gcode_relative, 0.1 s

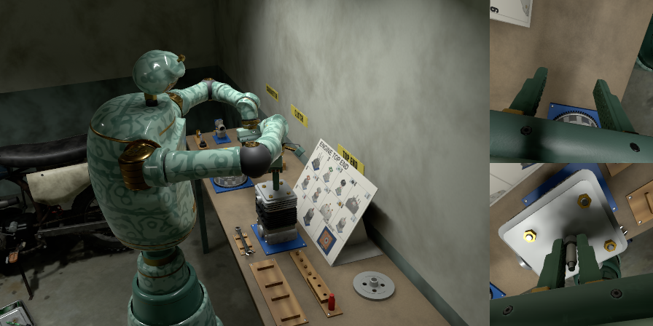R 439 11 216, 0 -1 -100, -7 -100 1, 15. L 370 251 207, 7 -20 -98, -97 -26 -1, 56. Base. Camera 380 -1330 976, -3 89 -45, 100 0 -6

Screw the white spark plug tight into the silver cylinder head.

T1 G91 G1 X0.0 Y0.0 Z0.0 A-0.2 B-0.1 C-12.7 S0.0
